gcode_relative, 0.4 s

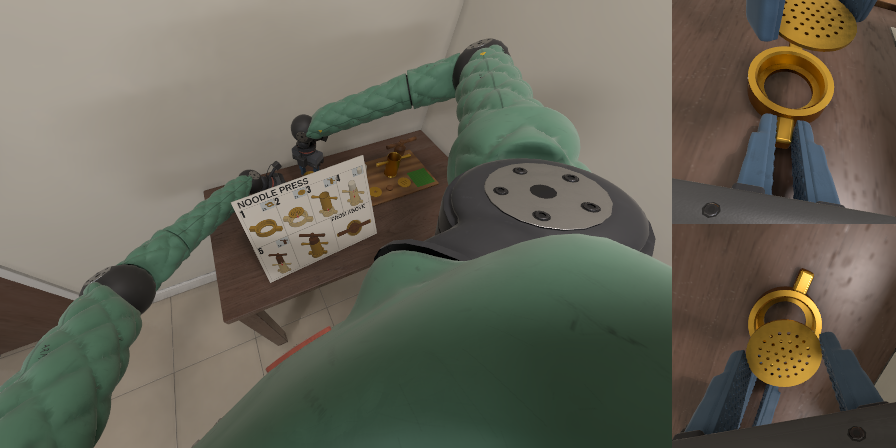R 698 -458 83, 0 0 -100, -96 -27 0, 54. L 716 -408 17, -28 -78 -56, -94 34 0, 14. Base. Head -43 56. Camera 117 -57 784, 40 -38 -84, -68 -73 0

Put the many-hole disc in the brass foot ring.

T1 G91 G1 X-0.7 Y0.1 Z-39.9 A0.1 B-0.6 C0.0 S49.0
T2 G91 G1 X0.3 Y0.2 Z-0.2 A0.0 B0.0 C0.0 S0.0
